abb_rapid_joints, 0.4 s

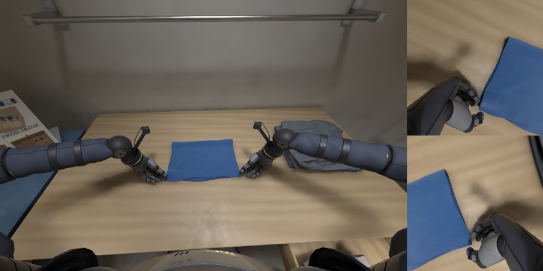R joints 75 62 -98 116 84 -62 108, 406 -175 841, -35 69 -64, 45 -47 -76, 20, tips 15 29 124, 21 64 125, 4 65 125, -13 65 122, -27 67 109. L joints 79 64 -105 122 79 -58 120, 387 173 840, -26 -72 -64, -39 -52 76, 20, tips 15 -29 124, 21 -64 125, 4 -64 125, -13 -65 122, -27 -67 109. Torso joints 679. Base. Head 0 49. Camera 128 0 1388, 66 0 -75, 0 -100 0
T_ROB_R: MoveAbsJ [74.5,61.9,-97.6,116.0,83.5,-61.8,108.3], vmax, fine, tool0;
T_ROB_R: g_MoveTo 20.4;
T_ROB_R: Set_thumb [15.1,29.0,124.0];
T_ROB_R: Set_index [21.1,64.2,125.3];
T_ROB_R: Set_middle [4.0,64.6,124.9];
T_ROB_R: Set_ring [-12.7,64.6,121.8];
T_ROB_R: Set_little [-27.5,67.3,109.5];
T_ROB_L: MoveAbsJ [79.4,64.2,-105.4,122.1,79.2,-57.8,120.4], vmax, fine, tool0;
T_ROB_L: g_MoveTo 19.9;
T_ROB_L: Set_thumb [15.5,-29.2,124.1];
T_ROB_L: Set_index [20.9,-64.3,125.4];
T_ROB_L: Set_middle [4.1,-63.9,125.4];
T_ROB_L: Set_ring [-12.6,-65.2,121.7];
T_ROB_L: Set_little [-27.4,-66.7,109.0];
Set_torso [679.4];
Set_base [0.0,0.0,0.0];
Set_head [-0.1,48.8];

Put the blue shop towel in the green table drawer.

T_ROB_R: MoveAbsJ [76.1,65.5,-96.3,116.7,86.6,-64.0,104.6], vmax, fine, tool0;
T_ROB_R: g_MoveTo 20.3;
T_ROB_R: Set_thumb [15.1,29.1,124.0];
T_ROB_R: Set_index [21.3,64.8,125.3];
T_ROB_R: Set_middle [3.9,64.7,124.9];
T_ROB_R: Set_ring [-12.6,64.2,122.0];
T_ROB_L: MoveAbsJ [81.3,68.4,-104.1,122.9,82.9,-60.1,115.9], vmax, fine, tool0;
T_ROB_L: g_MoveTo 20.3;
T_ROB_L: Set_thumb [15.3,-28.5,124.2];
T_ROB_L: Set_index [21.0,-64.6,125.4];
T_ROB_L: Set_middle [4.1,-64.6,125.6];
T_ROB_L: Set_ring [-12.6,-65.3,121.6];
T_ROB_L: Set_little [-27.4,-66.8,108.9];
